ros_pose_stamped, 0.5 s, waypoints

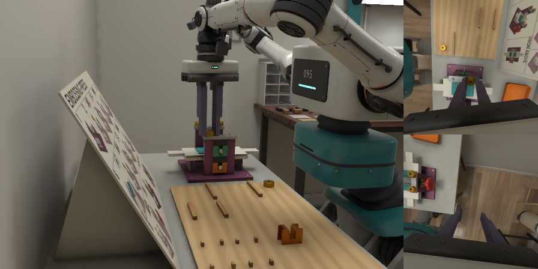R 314 -326 991, 0 0 -100, 1 -100 0, 60. L 406 29 924, 0 1 -100, 97 24 0, 24. Base. Camera 602 976 1122, -18 -96 -21, -98 18 2
right_pose: {position: {x: 0.3137, y: -0.3260, z: 0.9912}, orientation: {x: -1.000, y: -0.004, z: 0.002, w: 0.002}}
right_gripper: {position: 0.0599}
left_pose: {position: {x: 0.4061, y: 0.0295, z: 0.9238}, orientation: {x: -0.617, y: -0.787, z: -0.001, w: 0.003}}
left_gripper: {position: 0.0235}
base: {forward: 0.0000, left: 0.0000, turn_left: 0.000}

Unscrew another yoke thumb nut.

right_pose: {position: {x: 0.3139, y: -0.3262, z: 0.9912}, orientation: {x: -1.000, y: -0.004, z: 0.002, w: 0.002}}
left_pose: {position: {x: 0.4068, y: 0.0274, z: 0.9239}, orientation: {x: -0.069, y: -0.998, z: -0.001, w: 0.000}}
left_gripper: {position: 0.0000}
base: {forward: 0.0001, left: 0.0000, turn_left: 0.000}
